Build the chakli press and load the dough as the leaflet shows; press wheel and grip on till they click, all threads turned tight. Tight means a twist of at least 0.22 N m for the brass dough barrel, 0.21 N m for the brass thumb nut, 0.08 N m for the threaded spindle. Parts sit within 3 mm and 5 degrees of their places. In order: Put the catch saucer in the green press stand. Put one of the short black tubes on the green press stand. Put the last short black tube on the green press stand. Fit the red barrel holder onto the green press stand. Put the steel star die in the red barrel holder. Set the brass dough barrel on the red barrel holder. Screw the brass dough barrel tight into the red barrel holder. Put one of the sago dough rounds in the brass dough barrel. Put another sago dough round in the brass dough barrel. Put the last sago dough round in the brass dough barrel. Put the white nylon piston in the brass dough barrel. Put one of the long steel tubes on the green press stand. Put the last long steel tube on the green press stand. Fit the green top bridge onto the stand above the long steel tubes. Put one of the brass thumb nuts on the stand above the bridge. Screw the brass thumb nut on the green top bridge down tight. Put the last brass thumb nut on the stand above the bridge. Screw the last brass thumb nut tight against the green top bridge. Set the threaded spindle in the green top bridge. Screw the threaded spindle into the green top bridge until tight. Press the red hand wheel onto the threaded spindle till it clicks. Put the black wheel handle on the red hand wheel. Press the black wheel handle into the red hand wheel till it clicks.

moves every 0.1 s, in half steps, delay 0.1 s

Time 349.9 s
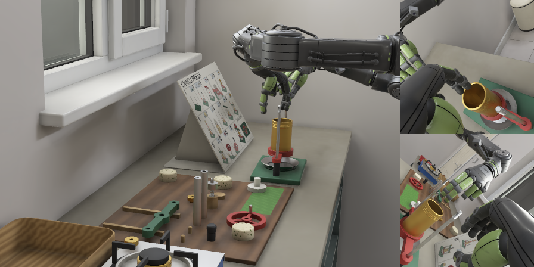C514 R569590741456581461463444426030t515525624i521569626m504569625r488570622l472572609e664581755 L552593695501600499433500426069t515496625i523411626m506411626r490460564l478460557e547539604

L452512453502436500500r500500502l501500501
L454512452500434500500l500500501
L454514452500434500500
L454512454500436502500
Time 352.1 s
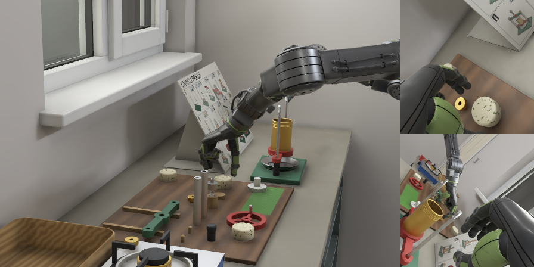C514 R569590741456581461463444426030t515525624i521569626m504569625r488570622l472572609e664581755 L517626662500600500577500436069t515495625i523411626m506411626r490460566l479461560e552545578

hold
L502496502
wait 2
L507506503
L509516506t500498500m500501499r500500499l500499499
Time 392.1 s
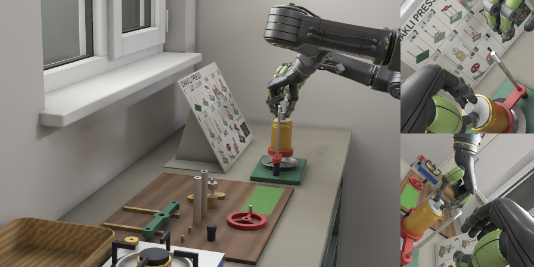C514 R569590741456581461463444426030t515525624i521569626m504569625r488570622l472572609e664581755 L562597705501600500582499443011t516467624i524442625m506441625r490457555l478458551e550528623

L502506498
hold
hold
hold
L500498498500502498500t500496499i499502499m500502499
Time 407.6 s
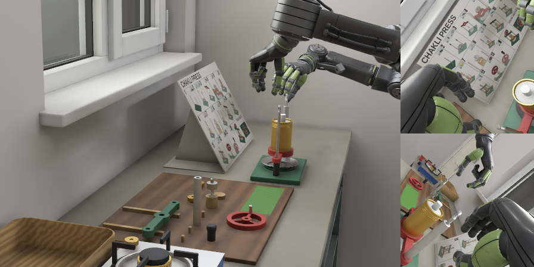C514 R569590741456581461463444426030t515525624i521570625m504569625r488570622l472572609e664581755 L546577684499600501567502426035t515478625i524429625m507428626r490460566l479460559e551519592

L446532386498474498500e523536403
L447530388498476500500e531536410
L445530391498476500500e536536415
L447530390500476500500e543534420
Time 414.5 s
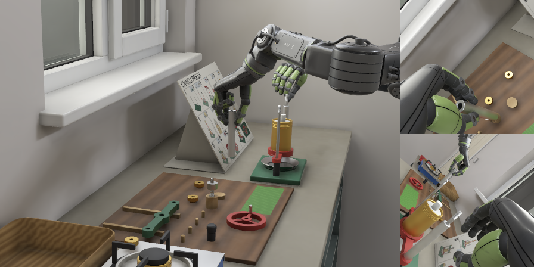C514 R568590741456581461463444426030t515525624i521570625m504569625r488570622l472572609e664580755 L523583632500600499586500448009t515467625i524444625m507441626r490458556l478458551e572539546

L563452600502534500500e456462556
L565452599500534500500e455458562
L565452599500534500500e457456570
L565454599500534500500e462452573
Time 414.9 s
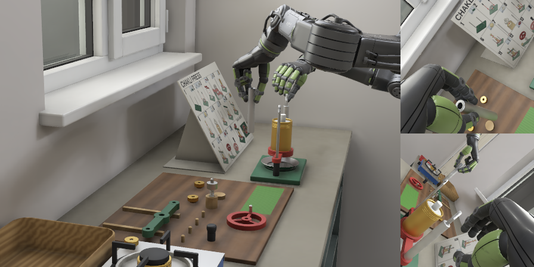C514 R568590741456581461463444426030t515525624i521570625m504570625r488570622l472572609e664580755 L536573653499600499570500429009t515467625i524444625m507441626r489458556l478458551e563530558

L562456596502532500500
L557456591502530500500
L550464578502526500500
L541468563500522500500
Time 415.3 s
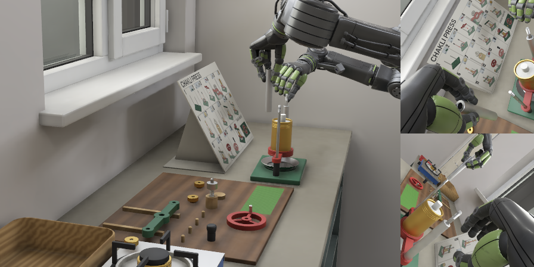C514 R569590741456581461463444426030t515525624i521570625m504570625r488570622l472572609e664581755 L548565674500600500552500414009t515467625i524444625m507441626r489458556l478458551e556520574

L534476546500516500500
L525482532502512500500e496482531
L513490516
hold
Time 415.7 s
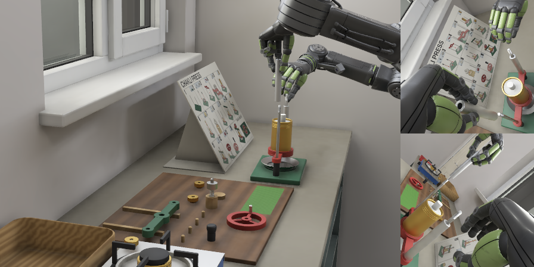C514 R569590741456581461463444426030t515525624i521570625m504570625r488570622l472572609e664580755 L555560683500600500541500409009t515467625i524444625m507441626r489458556l478458551e554516584

hold
hold
hold
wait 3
L504502499
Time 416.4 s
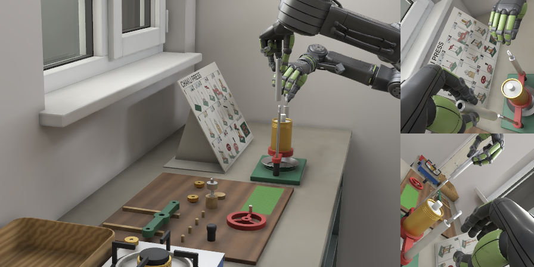C514 R569590741456581461463444426030t515525624i521570625m504570625r488570622l472572609e664580755 L555560683500600500542500409009t515467625i524444625m507441626r489458556l478458551e554515584

L506504501
L506504501
L507502503
L507502503
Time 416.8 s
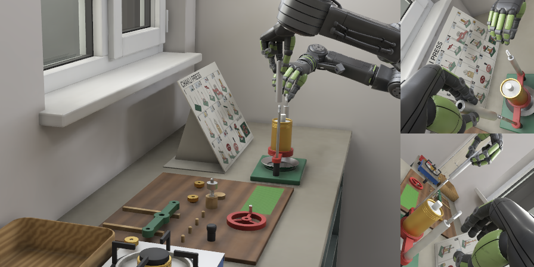C514 R569590741456581461463444426030t515525624i521570625m504570625r488570622l472572609e664580755 L555561683500600500542500409009t515467625i524444625m507441626r489458556l478458551e553515585

L506502501
L506502499
hold
hold
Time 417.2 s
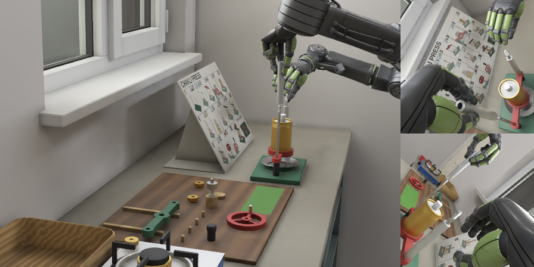C514 R569590741456581461463444426030t515525624i521570625m504570625r488570622l472572609e664580755 L556562684500600500542500409009t515467625i524444625m507441626r489458556l478458551e553516585

L502496500
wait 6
L502498500
L502502502
L502506502
L504508499
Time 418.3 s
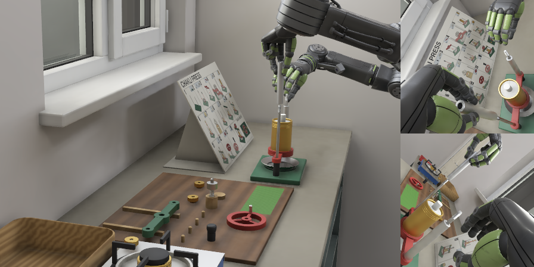C514 R569590741456581461463444426030t515525624i521570625m504570625r488570622l472572609e664580755 L556563684500600500542500409009t515467625i524444625m507441626r489458556l478458551e553516586

L504506497
L502506498
L502508500
L502508500
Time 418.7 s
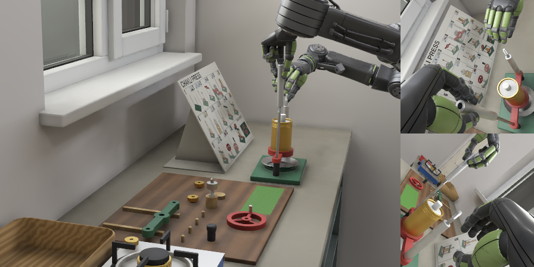C514 R569590741456581461463444426030t515525624i521570625m504570625r488570622l472572609e664580755 L556565684500600500542500409009t515467625i524444625m507441626r489458556l478458551e553516586

L502506500
L502504500
hold
hold
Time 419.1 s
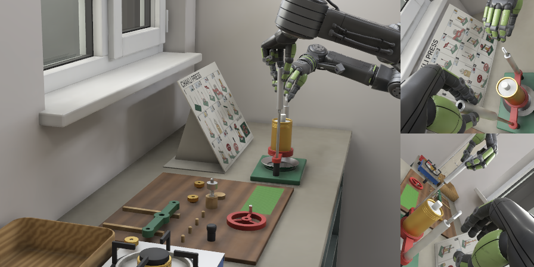C514 R569590741456581461463444426030t515525624i521570625m504570625r488570622l472572609e664580755 L556567684500600500542500409009t515467625i524444625m507441626r489458556l478458551e552517586

hold
L502508500
L502522500
L504534499
L504542499
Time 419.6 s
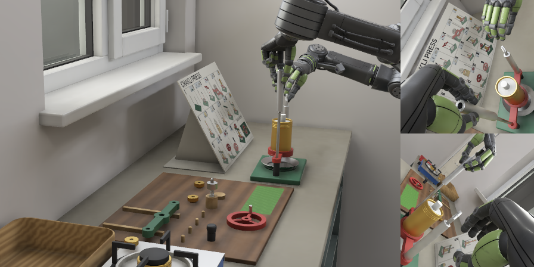C514 R569590741456581461463444426030t515525624i521570625m504570625r488570622l472572609e664580755 L556569684500600500542500409009t515467625i524444625m507441626r489458556l478458551e552518586

L504552501
L502558502e494520509
L502562500e494522511
L502560500e493524506
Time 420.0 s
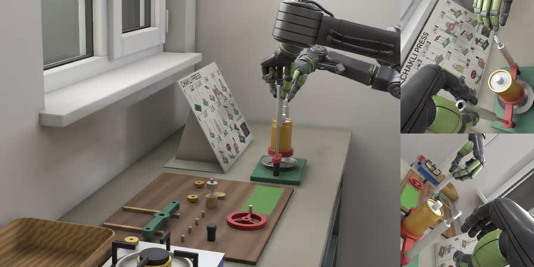C514 R569590741456581461463444426030t515525624i521570625m504570625r488570622l472572609e664581755 L557580684500600500542500409009t515467625i524444625m507441626r489458556l478458551e551523587

L502560500
L502556500
L502548498t502486496i498506498r500499500
L502540498
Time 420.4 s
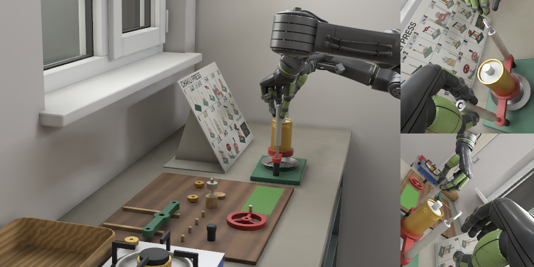C514 R569590741456581461463444426030t515525624i521570625m504570625r488570622l472572609e664581755 L557594684500600500542500409009t515467625i524444625m507441626r489458556l478458551e549529589

L502530500
L502518500
L502508500
hold
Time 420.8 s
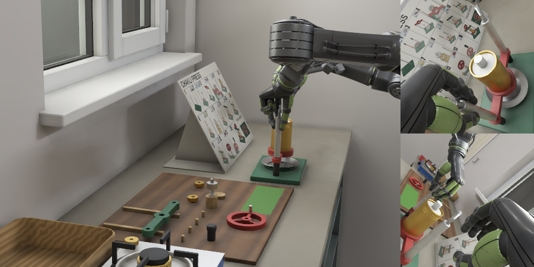C514 R569590741456581461463444426030t515525624i521570625m504570625r488570622l472572609e664581755 L557601684500600500542500409009t516467625i524443625m507441626r490457556l478458551e549533589

hold
hold
L500496500500502500500t500493498i499503499m499504499
L500494500t500499500i500500501m500501500
L502476498t500502500i500498500m500498500
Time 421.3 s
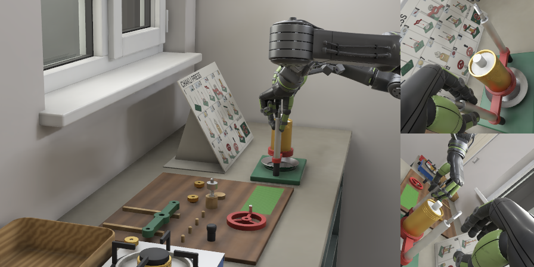C514 R569590741456581461463444426030t515525624i521570625m504570625r488570622l472572609e664581755 L557601684500600500541500409010t516467625i524443625m507441626r490457556l478458551e549533589

L502452498t500504500i500496500m501496500
L502424500500498502500t500509499i500488499m500489499r500501502l500501501e507458494
L497412495t500520499i500479499m500480499r500500504l500500503
L469436478500494500500t499515499m499484499r500501504l500501504
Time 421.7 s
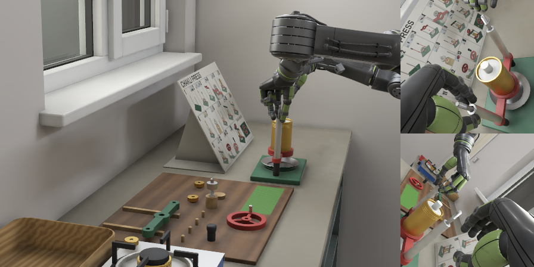C514 R569590741456581461463444426030t515525624i521570625m504570625r488570622l472572609e664581755 L556592684500600501541501409020t516472625i524438626m507436626r490457556l478458551e550528588

L434476456500488498500t499509500i500490500
L415514433500482498500r500503504l501502504
L412536418500480500500r500502504e521528432
L416546407498480500500r500501505l501501503e527526429
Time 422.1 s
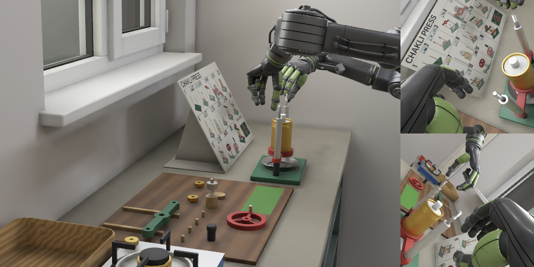C514 R569590741456581461463444426030t515525624i521570625m504570625r488570622l472572609e664581755 L545585676500600501549500413051t515486624i524421625m506420625r490459561l478460556e553527578

L423546403500482500500t500499500r500500502
L429546402500482500500r500500502l500500502
L429544400498480502500
L427544402498480502500
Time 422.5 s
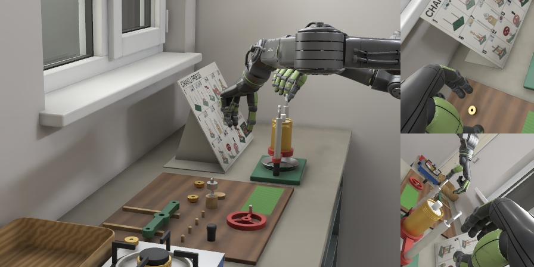C514 R569590741456581461463444426030t515525624i521570625m504570625r488570622l472572609e664581755 L527596655500600501561500420050t515486625i524421625m506420625r490460565l479461559e559534562

L427544402500482500500
L427544402500482500500
L427544402500480502500
L427544402500480502500
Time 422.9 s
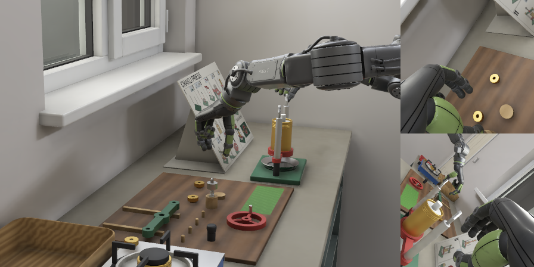C514 R568590741456581461463444426030t515525624i521570625m504570625r488570622l472572609e664581755 L510606634500600500571500430050t515486625i524421625m506420625r490460566l478461560e566539553

L427544402500480500500e501504496
L430544404498482500500e495502503
L430542406498482502500e488504511
L436538415500482502500e485506517
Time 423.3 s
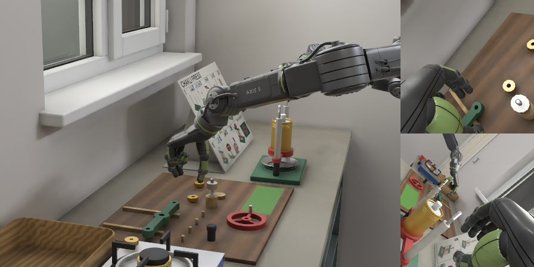C514 R568590741456581461463444426030t515525624i521570625m504570625r488570622l472572609e664580755 L494616612500600500581500441050t515486625i524421625m506420625r490460566l478461560e567540552

L445530428500486500500
L460522443498490500500
L472514461498492502500
L488506480
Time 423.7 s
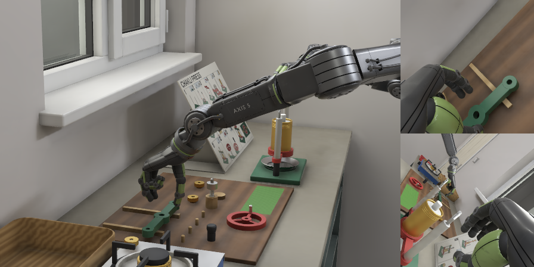C514 R568590741456581461463444426030t515525624i521570625m504570625r488570622l472572609e664580755 L481625595500600500587500451050t515486625i524421625m506420625r490460566l478461560e564543556

hold
L502496502
hold
L502498502
L505506505502498500500
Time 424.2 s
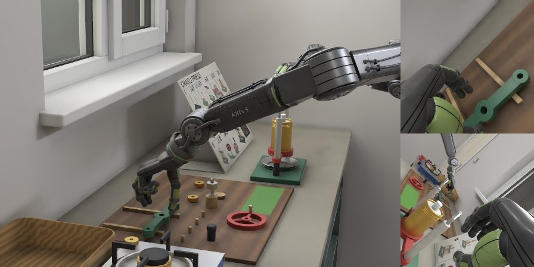C514 R569590741456581461463444426030t515525624i521570625m504570625r488570622l472572609e664580755 L480625593500600500588500452050t515486625i524421625m506420625r490460566l478461560e563543556

L510514510
L510522510
L507528507
L505524503
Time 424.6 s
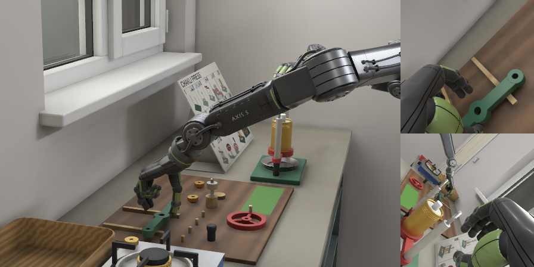C514 R569590741456581461463444426030t515525624i521570625m504570625r488570622l472572609e664580755 L481629595500600500588500452050t515486625i524421625m506420625r490460566l478461560e563544557

L505518503
L502508502
hold
hold
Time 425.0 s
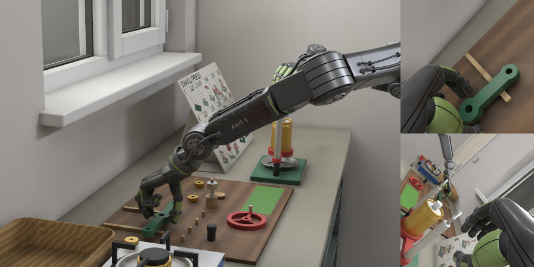C514 R568590741456581461463444426030t515525624i521570625m504570625r488570622l472572609e664580755 L481634595500600500588500452050t515486625i524421625m506420625r490460566l478461560e562546559

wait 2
Lt500495500i500505500m500505500
hold
Lt500495500i500505500m500505500
Lt500496500i500505500m500505500
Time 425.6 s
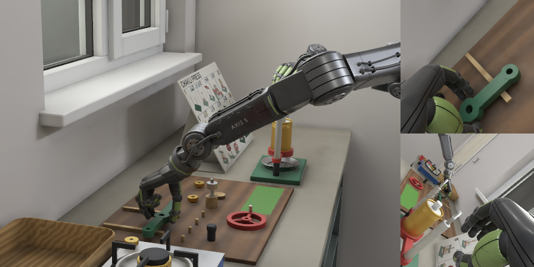C514 R568590741456581461463444426030t515525624i521570625m504570625r488570622l472572609e664580755 L481634595500600500588500452042t515482625i524425625m506425625r490460566l478461560e562546559

Lt500496500i500505500m500504500
Lt500496500i500505500m500504500
Lt500495500i500505500m500504500
Lt500501500i500505500m500504500
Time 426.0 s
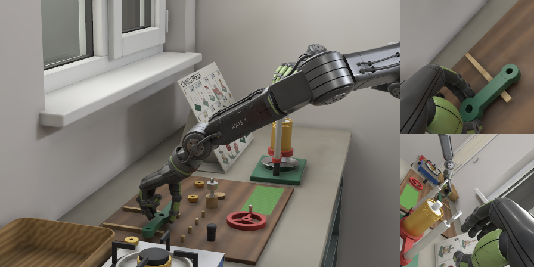C514 R569590741456581461463444426030t515525624i521570625m504570625r488570622l472572609e664580755 L481634595500600500588500452033t515478625i524431625m506430625r490460566l478461560e562546559

Lt500501500i500505500m500504500
Li500500499m500505500
Li500499500m500505500
Lt500492498i499504499m500502499
Lt501480495i499510498m500506497r500500497l501500497
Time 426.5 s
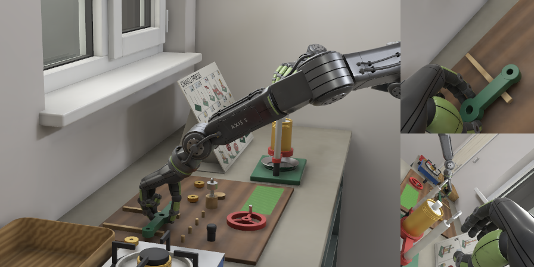C514 R568590741456581461463444426030t515525624i521570625m504570625r488570622l472572609e664580755 L481634595500600500588500453031t515480625i524433625m506434626r490460566l478461560e562546559

Lt501479495i499511498
L502494502t502478494i499511497m500508496r500500497
L502482502t502477494i498512497m499509497r500500497l501499497
L502466502t503476493i498513496m499510496
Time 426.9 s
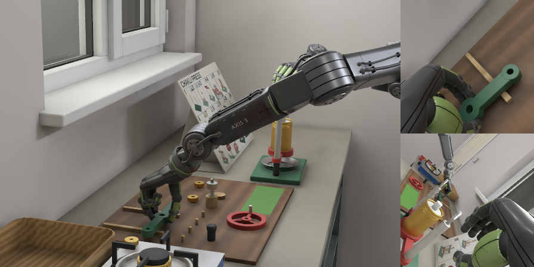C514 R568590741456581461463444426030t515525624i521570625m504570625r488570622l472572609e664580755 L481634595500600500588500452027t515477624i524435626m506434625r490460563l479461557e562546559

L504442501t503473492i498515496m499512496r500500497
L510426508t503470490i497517494m500513494r500499497l500500498
L530426537t504469489i497518494m500513494l500500498
L550438567500498500500r500499497l500500498
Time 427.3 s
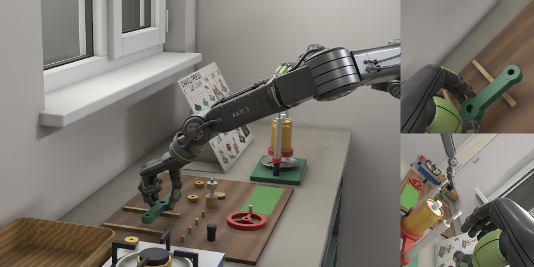C514 R568590741456581461463444426030t515525624i521570625m504570625r488570622l472572609e664580755 L481624596500600500588500452026t515476624i524435626m506435625r490460560l479460554e564542555

L563446589l500499498
Re496500499 L569446598r500499498e502486500
L571446600500498500500
L571446600
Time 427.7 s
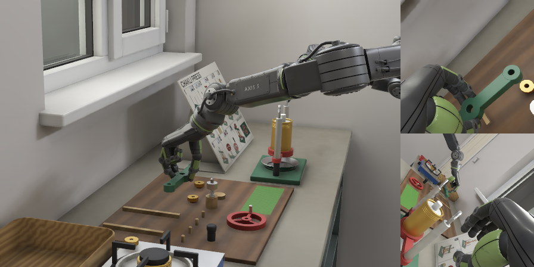C514 R569590741456581461463444426030t515525624i521570625m504570625r488570622l472572609e664581755 L494612613500600500588500453026t515476624i524435626m506435625r490459557l478459552e567539551

L573448599500498498500t504469489m500513495r500499499l500499499
L572446602
L571448600e467472548
L573448599502498500500
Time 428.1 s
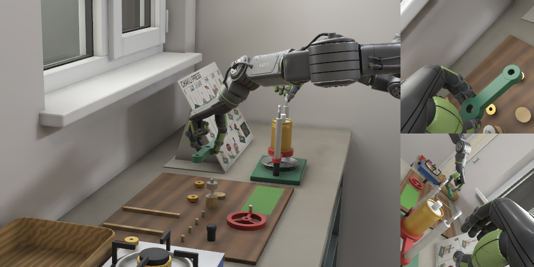C514 R568590741456581461463444426030t515525624i521570625m504570625r488570622l472572609e664581755 L509602635500600500589500454026t515476624i524435626m506435625r490458556l478458551e564537556

L573446599
L573448599
L571448600
L571448600500498500500e468456596
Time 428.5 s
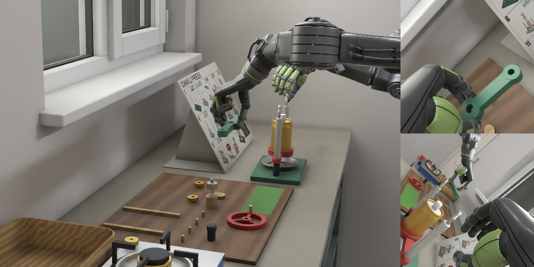C514 R568590741456581461463444426030t515525624i521570625m504570625r488570622l472572609e664581755 L524591656500600500589500455026t515476624i524435626m506435625r490458556l478458551e556530569

L573448599e475454609
L574448601e484452611
L573448599500498498500
L573446598
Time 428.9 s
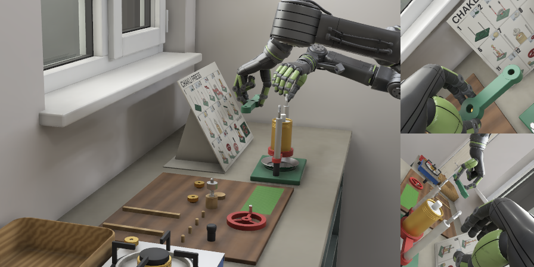C514 R568590741456581461463444426030t515525624i521570625m504570625r488570622l472572609e664581755 L541580681500600500590500456026t515476624i524435626m506435625r490458556l478458551e550518598

L570450594
L565460589e519468604
L553492573e518484588
L539522551
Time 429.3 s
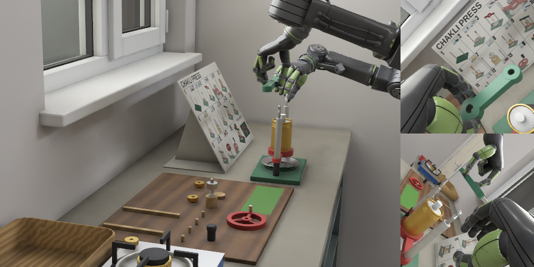C514 R569590741456581461463444426030t515525624i521570625m504570625r488570622l472572609e664581755 L555571701500600499590500457026t515476624i524435626m506435625r490458556l478458551e553512620

L519540525i497519493r499499500
L506538507
L501522496
hold
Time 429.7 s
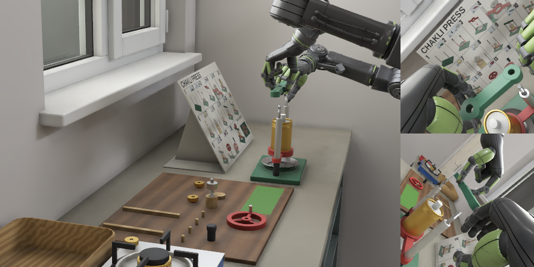C514 R569590741456581461463444426030t515525624i521570625m504570625r488570622l472572609e664581755 L559579707500600499590499457026t515476624i525435626m506435625r490457556l478458551e553516625

L502494498
hold
hold
L500496498500498500500
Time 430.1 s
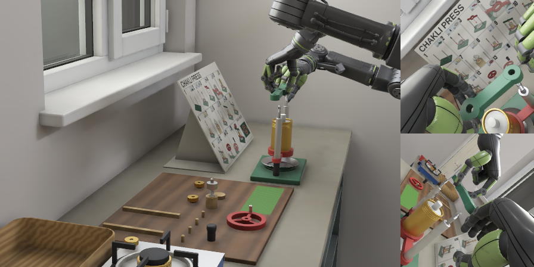C514 R569590741456581461463444426030t515525624i521570625m504570625r488570622l472572609e664581755 L559580706500600500590499457026t515476624i525435626m506435625r490457556l478458551e553516625

hold
Lt505469490i496519493
hold
hold
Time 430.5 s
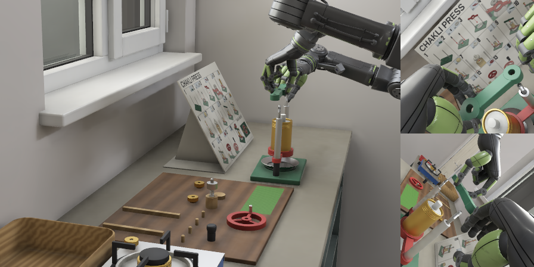C514 R569590741456581461463444426030t515525624i521570625m504570625r488570622l472572609e664581755 L559580706501600500591499458026t515476624i525435626m506435625r490457556l478458551e553516625

hold
hold
L501496496
hold
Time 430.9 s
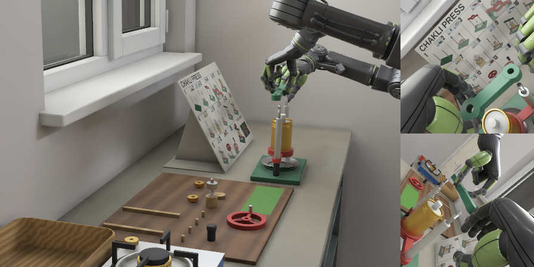C514 R569590741456581461463444426030t515525624i521570625m504570625r488570622l472572609e664581755 L559580706500600499591499458026t516476625i525435626m506436625r490457556l478458551e553516625

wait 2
L504496497
L507498494502500502500
L509502494
L509504494500500502500
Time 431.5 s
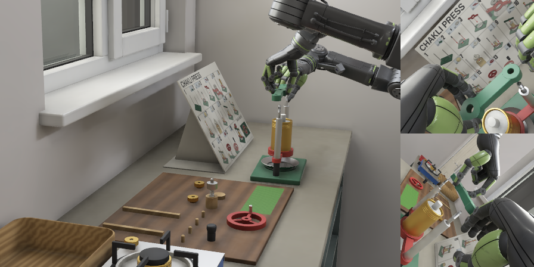C514 R569590741456581461463444426030t515525624i521570625m504570625r488570622l472572609e664581755 L559581706500600500591500458026t516476625i525435626m506436625r490457556l478458551e553517625

L509504494500502502500
L509502494
L507502493502500502500
L505504495
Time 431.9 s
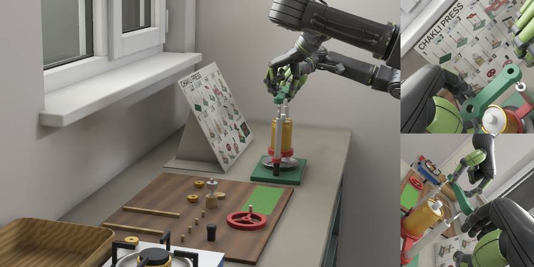C514 R569590741456581461463444426030t515525624i521570625m504570625r488570622l472572609e664581755 L561582705499600501590501457026t516476625i525435626m506436625r490457556l478458551e553517625

L502506498t504469489i496520492m500511495
L502506498
L502506498
L502506498
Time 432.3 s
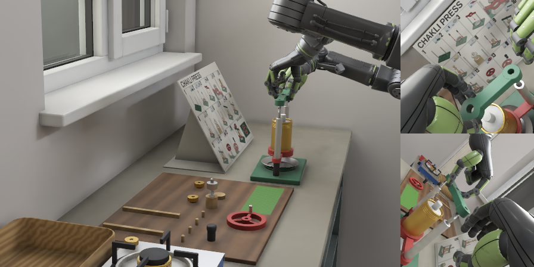C514 R569590741456581461463444426030t515525624i521570625m504570625r488570622l472572609e664581755 L561584705498600501590502457026t516476625i524435626m506436625r490457556l478458551e553518625

L502504498
L502504498e500500502
L502502498e500500502
Le500500502
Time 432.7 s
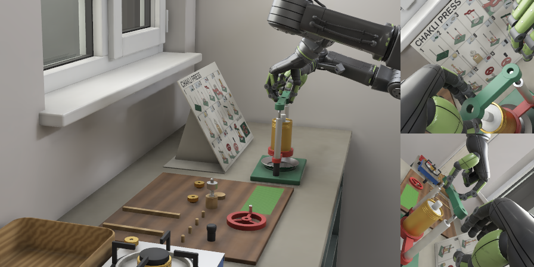C514 R569590741456581461463444426030t515525624i521570625m504570625r488570622l472572609e664581755 L561586705499600501590502457026t516476625i524435626m507436625r490457556l478458551e552519625

hold
hold
hold
L502504500t503468489
L502512500
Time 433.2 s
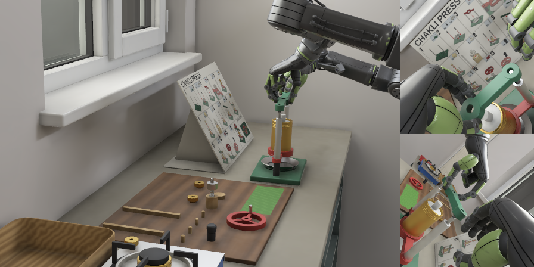C514 R569590741456581461463444426030t515525624i521570625m504570625r488570622l472572609e664581755 L561587705498600501590502457026t516476625i524435626m507436625r490457556l478458551e552519625

L502516498
L500516498
L500522498
L502526498
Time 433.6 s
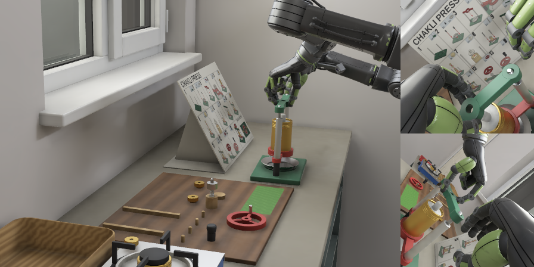C514 R569590741456581461463444426030t515525624i521570625m504570625r488570622l472572609e664581755 L561589705498600502590503457026t515477625i524436625m506436624r490457556l478458551e552521626

L502526498t503468489i498516495m499512495
hold
hold
hold
